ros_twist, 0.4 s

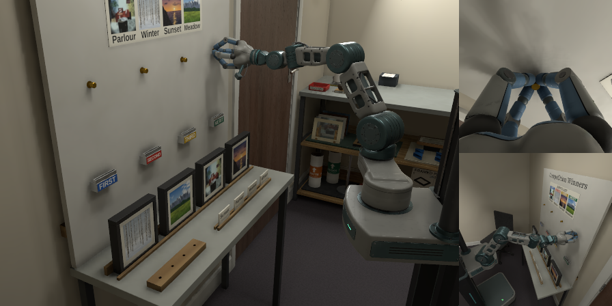R 619 -577 528, 91 -42 2, -2 1 100, 11, tips 0 -13 156, 13 0 156, 0 17 157, -17 0 157. Camera 448 1151 809, 6 -92 -38, -100 -7 1

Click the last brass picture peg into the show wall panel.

twist: {linear: {x: -0.040, y: 0.024, z: -0.015}, angular: {x: 0.03, y: 0.08, z: 0.00}}
gripper: {position: 0.046}
thumb: {thumb_x: 0.000, thumb_y: -0.046, thumb_z: 0.002}
index: {index_x: 0.047, index_y: 0.000, index_z: 0.002}
middle: {middle_x: 0.000, middle_y: 0.045, middle_z: 0.002}
ring: {ring_x: -0.039, ring_y: 0.000, ring_z: 0.001}
